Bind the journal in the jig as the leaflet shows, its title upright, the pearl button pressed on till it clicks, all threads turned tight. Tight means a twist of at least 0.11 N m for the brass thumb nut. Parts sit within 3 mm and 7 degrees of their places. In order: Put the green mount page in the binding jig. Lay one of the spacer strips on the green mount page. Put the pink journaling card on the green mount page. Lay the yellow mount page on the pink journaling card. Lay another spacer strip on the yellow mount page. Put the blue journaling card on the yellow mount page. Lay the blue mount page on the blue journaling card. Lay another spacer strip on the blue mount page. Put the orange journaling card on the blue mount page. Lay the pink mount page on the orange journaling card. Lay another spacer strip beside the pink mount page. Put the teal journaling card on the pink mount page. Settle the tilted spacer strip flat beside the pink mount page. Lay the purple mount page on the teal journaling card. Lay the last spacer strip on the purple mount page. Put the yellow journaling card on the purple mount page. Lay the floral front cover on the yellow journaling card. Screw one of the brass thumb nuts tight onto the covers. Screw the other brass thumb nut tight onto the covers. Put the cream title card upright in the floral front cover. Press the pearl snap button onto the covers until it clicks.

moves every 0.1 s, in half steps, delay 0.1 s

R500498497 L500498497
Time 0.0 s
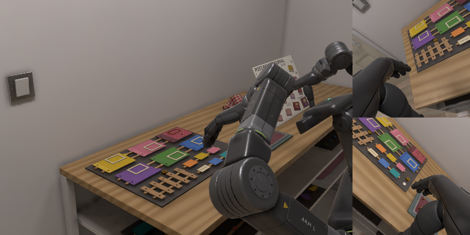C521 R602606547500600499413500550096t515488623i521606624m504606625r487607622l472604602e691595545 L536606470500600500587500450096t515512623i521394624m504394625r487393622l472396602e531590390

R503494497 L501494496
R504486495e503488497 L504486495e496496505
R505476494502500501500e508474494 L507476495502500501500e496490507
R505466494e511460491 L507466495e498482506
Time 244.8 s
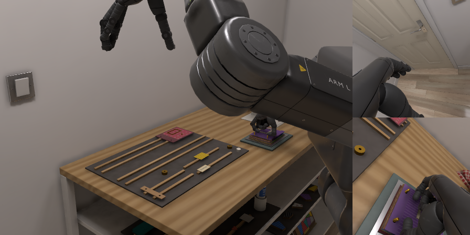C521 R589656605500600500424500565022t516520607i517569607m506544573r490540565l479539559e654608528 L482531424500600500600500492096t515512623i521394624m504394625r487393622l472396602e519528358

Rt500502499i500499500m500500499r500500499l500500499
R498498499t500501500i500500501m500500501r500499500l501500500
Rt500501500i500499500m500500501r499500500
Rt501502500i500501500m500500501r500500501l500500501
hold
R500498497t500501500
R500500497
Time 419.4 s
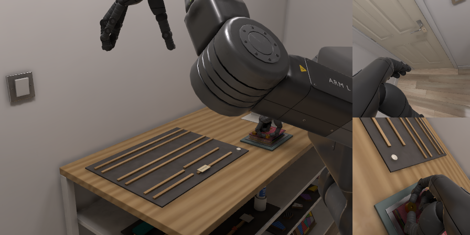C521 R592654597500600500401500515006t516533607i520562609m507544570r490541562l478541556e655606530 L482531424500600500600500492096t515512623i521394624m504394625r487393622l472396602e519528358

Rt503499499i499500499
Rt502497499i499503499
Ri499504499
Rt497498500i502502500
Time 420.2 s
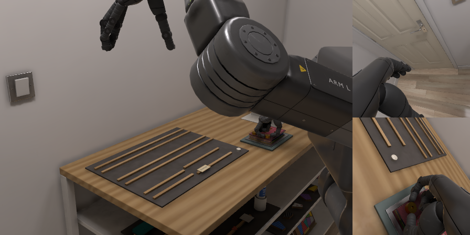C521 R592654597500600500401500515009t509530606i527564608m507544570r490541562l478541556e655606530 L482531424500600500600500492096t515512623i521394624m504394625r487393622l472396602e519528358

Rt501506500i499493499
Rt505508499i495492498
Rt506506499i495493498
Ri496495498
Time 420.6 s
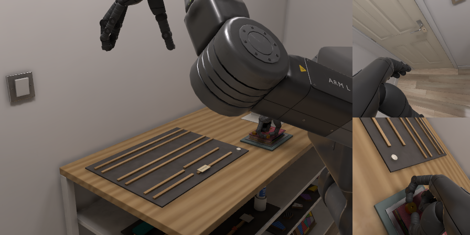C521 R592654597500600500401500515001t507535607i528558608m507544570r490541562l478541556e655606530 L482531424500600500600500492096t515512623i521394624m504394625r487393622l472396602e519528358

Rt505504498
Rt506503498i496495497
R498500499t507503497i495496497
Rt508504497i495496497
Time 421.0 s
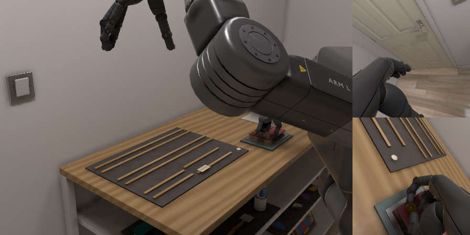C521 R592654597500600500401500515003t510534607i526560609m507544570r490541562l478541556e655606530 L482531424500600500600500492096t515512623i521394624m504394625r487393622l472396602e519528358

Rt508504497i495495497
Rt507504497i496494497
hold
Rt503499499i498499499
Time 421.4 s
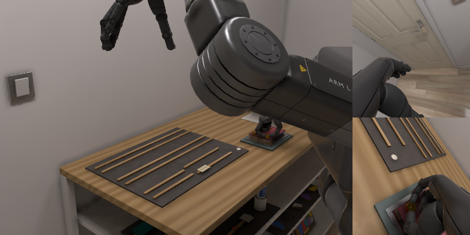C521 R592654597500600500401500515006t517532607i519563609m507544570r490541562l478541556e655606530 L482531424500600500600500492096t515512623i521394624m504394625r487393622l472396602e519528358

Rt502498499i499502499
Rt502497500i499504500
Rt499498500i501503500
Rt494499500i506501500
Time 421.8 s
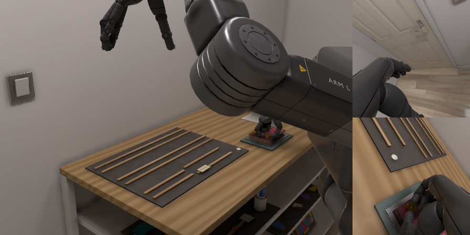C521 R592655597500600500401500515010t519530606i517565608m507544570r490541562l478541556e655606530 L482531424500600500600500492096t515512623i521394624m504394625r487393622l472396602e519528358

Rt489501500i510498500
Rt488502500i511495500
Rt492503500i506495500
Rt499505500i501494499
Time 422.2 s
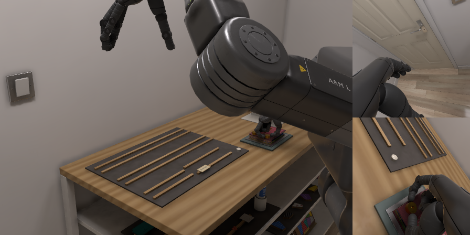C521 R592655597500600500401500515008t507530606i529563608m507544570r490541562l478541556e655606530 L482531424500600500600500492096t515512623i521394624m504394625r487393622l472396602e519528358

Rt503508499i496493498
Rt505508498i495492497
Rt505505499i496495498
hold
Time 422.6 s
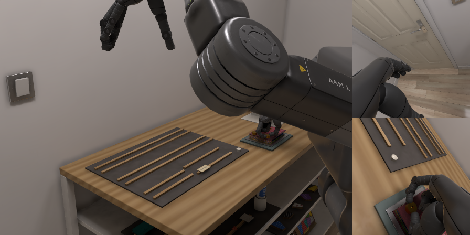C521 R592654597500600500401500515001t507535607i528558608m507544570r490541562l478541556e655606530 L482531424500600500600500492096t515512623i521394624m504394625r487393622l472396602e519528358

Rt506503498i496496497
Rt507503497i495496497
Rt508503497i495496497
Rt507504497i495495497
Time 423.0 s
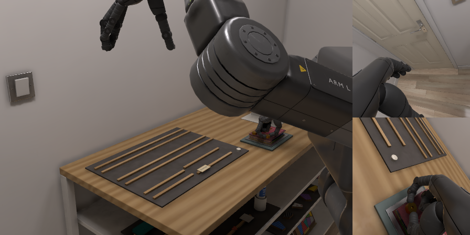C521 R592654597500600500401500515004t511534607i524561609m507544570r490541562l478541556e655606530 L482531424500600500600500492096t515512623i521394624m504394625r487393622l472396602e519528358

Rt507504497i496494497
Ri497493497
Rt505505497
Rt502499499i499500499
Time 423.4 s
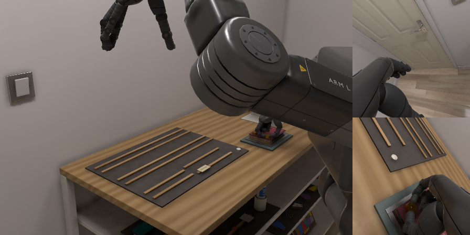C521 R592654597500600500401500515006t518532607i518562609m507544570r490541562l478541556e655606530 L482531424500600500600500492096t515512623i521394624m504394625r487393622l472396602e519528358

Rt502497499i499504499
Rt501497499
Rt496498500i503502500
Rt491500500i509499500
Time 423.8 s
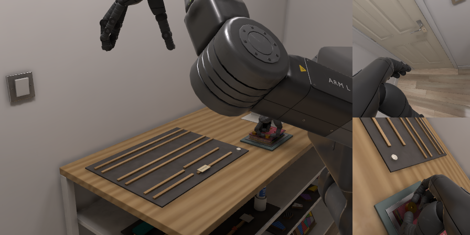C521 R592654597500600500401500515011t519529606i517566608m507544570r490541562l478541556e655606530 L482531424500600500600500492096t515512623i521394624m504394625r487393622l472396602e519528358

Rt487502500i511496500
Rt490504500i508495500
Rt496505500i503495500
Rt502507500i498493499
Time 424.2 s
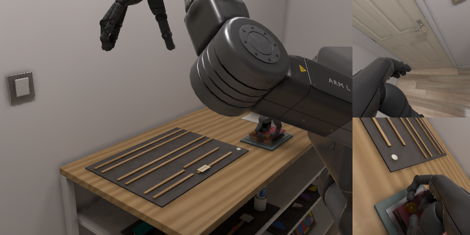C521 R592654597500600500401500515007t506531606i529562608m507544570r490541562l478541556e655606530 L482531424500600500600500492096t515512623i521394624m504394625r487393622l472396602e519528358

Rt505508499i496492498
Rt506505499i496494498
hold
Rt506503498i496496497
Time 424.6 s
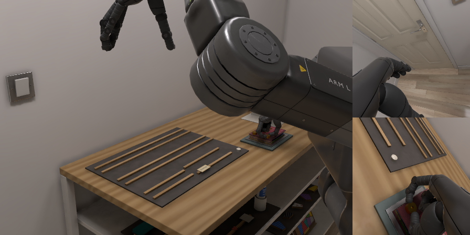C521 R592654597500600500401500515001t508535607i528558609m507544570r490541562l478541556e655606530 L482531424500600500600500492096t515512623i521394624m504394625r487393622l472396602e519528358

Rt506503498i495496497
Rt507504498i495496497
Rt507504497i495495497
Rt507504497i495494497
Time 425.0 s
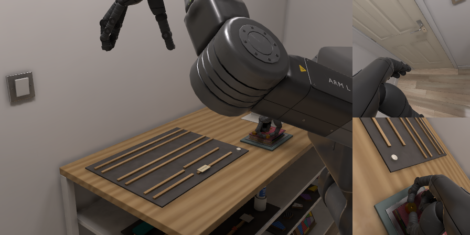C521 R592654597500600500401500515004t512533607i524561609m507544570r490541562l478541556e655606530 L482531424500600500600500492096t515512623i521394624m504394625r487393622l472396602e519528358

Rt507504497
Rt506505497i498493497
Rt503499499i499500499
Rt502498499i499503499
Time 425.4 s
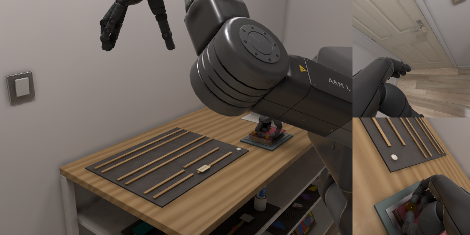C521 R592654597500600500401500515007t518531607i518562609m507544570r490541562l478541556e655606530 L482531424500600500600500492096t515512623i521394624m504394625r487393622l472396602e519528358

Rt501497499i499504499
Rt498498500i502503500
Rt493499500i507500500
Rt489501500i511497500
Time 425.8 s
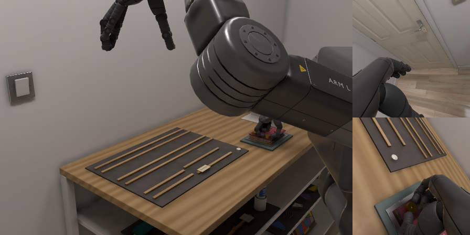C521 R592654597500600500401500515011t518529606i519566608m507544570r490541562l478541556e655606530 L482531424500600500600500492096t515512623i521394624m504394625r487393622l472396602e519528358

Rt488503500i510495500
Rt493504500i505495499
Rt499506500i499494499
Rt505508499i496492498
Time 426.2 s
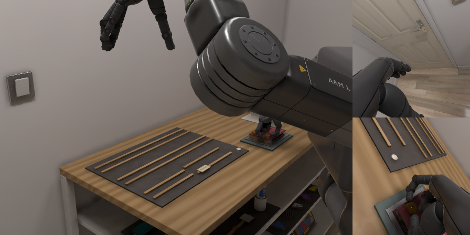C521 R592655597500600500401500515005t505532606i530561608m507544570r490541562l478541556e655606530 L482531424500600500600500492096t515512623i521394624m504394625r487393622l472396602e519528358

Rt505508498i495493498
Rt505504499
Rt506504498i496495497
Rt507503498i496496497
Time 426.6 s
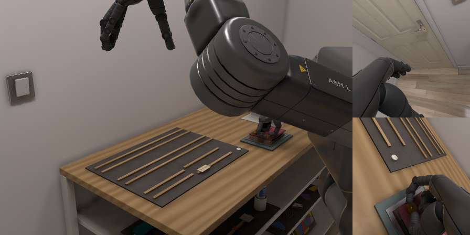C521 R592654597500600500401500515002t508535607i527559609m507544570r490541562l478541556e655606530 L482531424500600500600500492096t515512623i521394624m504394625r487393622l472396602e519528358

Rt507503498i495496497
Rt507504497i495496497
Rt507504497i495495497
Rt507504497i496494497
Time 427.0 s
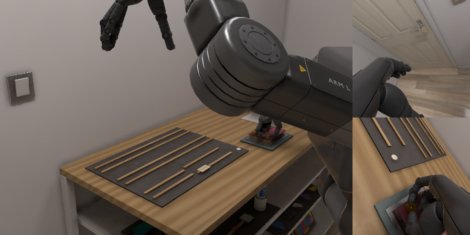C521 R592654597500600500401500515005t514533607i521562609m507544570r490541562l478541556e655606530 L482531424500600500600500492096t515512623i521394624m504394625r487393622l472396602e519528358

Rt506505497
hold
Rt502498499i499501499
Rt502497499i499504499
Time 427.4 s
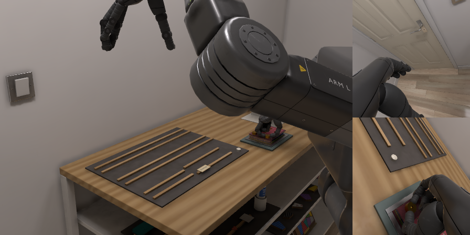C521 R592654597500600500401500515007t518532607i518562609m507544570r490541562l478541556e655606530 L482531424500600500600500492096t515512623i521394624m504394625r487393622l472396602e519528358

Rt500497500i500504500
Rt495499500i504502500
Rt490501500i510499500
Rt487503500i511496500
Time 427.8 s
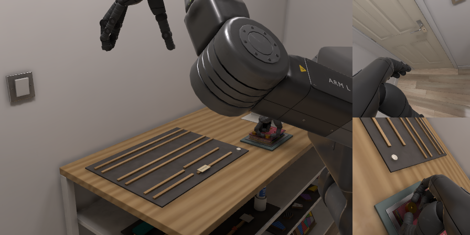C521 R592654597500600500401500515011t516529606i520566608m507544570r490541562l478541556e655606530 L482531424500600500600500492096t515512623i521394624m504394625r487393622l472396602e519528358

Rt491503500i507495500
Rt498505499i502494499
Rt503507499i497493498
Rt505508499i495492498
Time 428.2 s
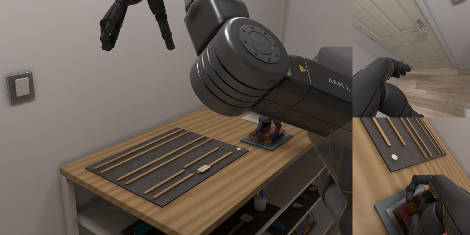C521 R592654597500600500401500515002t507534606i529559608m507544570r490541562l478541556e655606530 L482531424500600500600500492096t515512623i521394624m504394625r487393622l472396602e519528358

Rt505505499
Rt505504499i496495498
Rt506503498
Rt507503498i496496497
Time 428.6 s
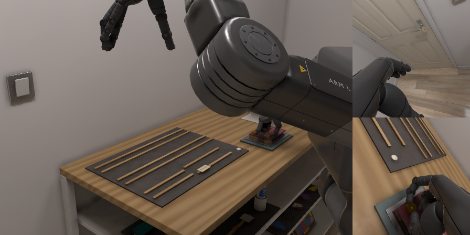C521 R592654597500600500401500515003t509534607i526559609m507544570r490541562l478541556e655606530 L482531424500600500600500492096t515512623i521394624m504394625r487393622l472396602e519528358

Rt507504498i495496497
R498500499t508504497i495495496
Rt507504497i495494496
Rt507504497i497493497
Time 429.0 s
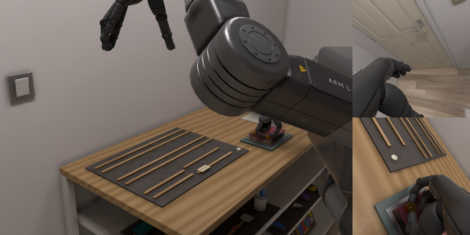C521 R592654597500600500401500515005t514533607i521562609m507544570r490541562l478541556e655606530 L482531424500600500600500492096t515512623i521394624m504394625r487393622l472396602e519528358

hold
Rt502499499i499500499
Rt501497499i499503499
Ri499504499
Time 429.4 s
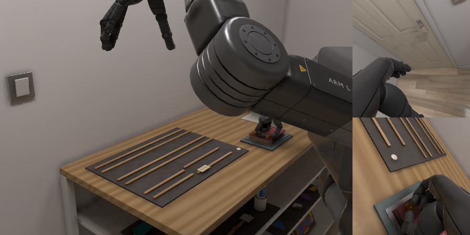C521 R592654597500600500401500515007t518531606i518563609m507544570r490541562l478541556e655606530 L482531424500600500600500492096t515512623i521394624m504394625r487393622l472396602e519528358

Rt498498500i503502500
Rt492500500i507500500
Rt488502500i511497500
Rt489503500i510496500
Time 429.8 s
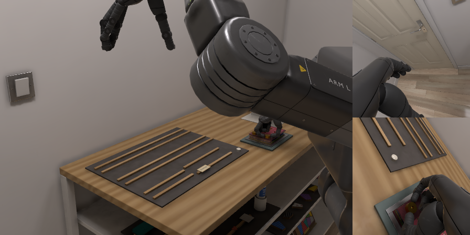C521 R592655597500600500401500515010t511530606i525565608m507544570r490541562l478541556e655606530 L482531424500600500600500492096t515512623i521394624m504394625r487393622l472396602e519528358

Rt495504500i505495499
Rt501506500i499493499
Rt505508499i495492498
Rt505506499i495493498
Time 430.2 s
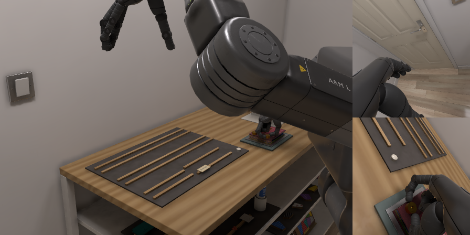C521 R592655597500600500401500515002t507535606i529559607m507544570r490541562l478541556e655606530 L482531424500600500600500492096t515512623i521394624m504394625r487393622l472396602e519528358

Rt505504499i496495498
Rt506504498
Ri496496497
Rt507504497i495496497
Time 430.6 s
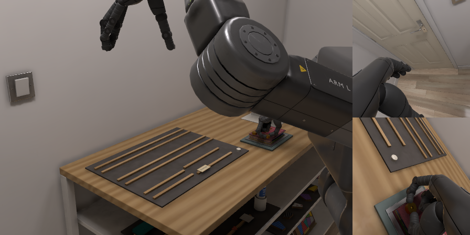C521 R592654597500600500401500515002t509534607i527559609m507544570r490541562l478541556e655606530 L482531424500600500600500492096t515512623i521394624m504394625r487393622l472396602e519528358

Rt508504497i495496497
Rt508504497i495495497
Rt507504497i496494497
hold
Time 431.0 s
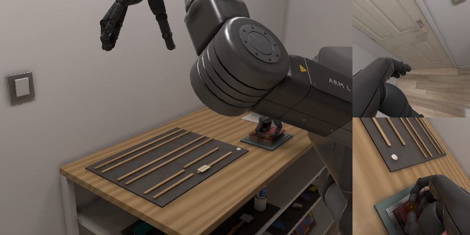C521 R592654597500600500401500515005t515533607i521562609m507544570r490541562l478541556e655606530 L482531424500600500600500492096t515512623i521394624m504394625r487393622l472396602e519528358

Rt503499499i498499499
Rt502498499i499502499
Rt502497499i499504499
Rt499498500i501503500
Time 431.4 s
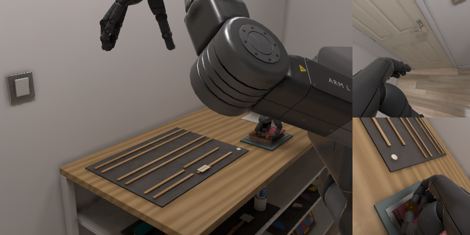C521 R592655597500600500401500515009t519530606i518565608m507544570r490541562l478541556e655606530 L482531424500600500600500492096t515512623i521394624m504394625r487393622l472396602e519528358

Rt494499500i506501500
Rt489501500i510498500
Rt488502500i511495500
Rt492503500i506495500
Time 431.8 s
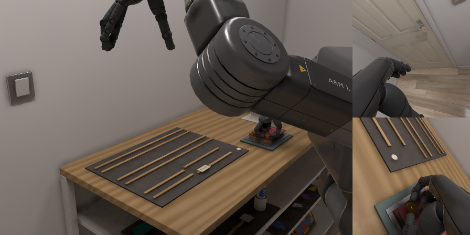C521 R592655597500600500401500515009t509530606i528564608m507544570r490541562l478541556e655606530 L482531424500600500600500492096t515512623i521394624m504394625r487393622l472396602e519528358

Rt499505500i501494499
Rt504508499i496493498
Rt505508499i495492498
Rt505505499i496495498
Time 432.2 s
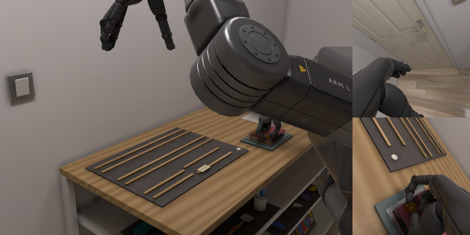C521 R592655597500600500401500515001t508535606i528558608m507544570r490541562l478541556e655606530 L482531424500600500600500492096t515512623i521394624m504394625r487393622l472396602e519528358

Rt505504498
Rt506503497i496496497
Rt507503497i495496497
Rt507504497i494496497
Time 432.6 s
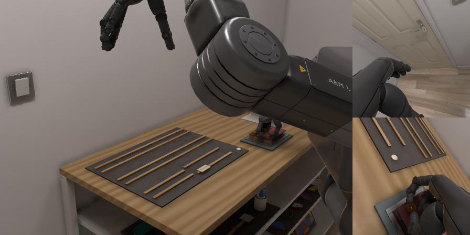C521 R592654597500600500401500515003t510534607i526560608m507544570r490541562l478541556e655606530 L482531424500600500600500492096t515512623i521394624m504394625r487393622l472396602e519528358

Rt508504497i495495497
Ri496494497
Rt506504497
Ri499493497
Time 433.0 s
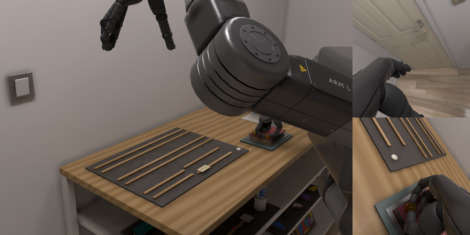C521 R592654597500600500401500515006t516533607i519562609m507544570r490541562l478541556e655606530 L482531424500600500600500492096t515512623i521394624m504394625r487393622l472396602e519528358

Rt503498499i499500499
Rt502497499i499503499
Rt500497500i499504500
Rt496499500i503502500
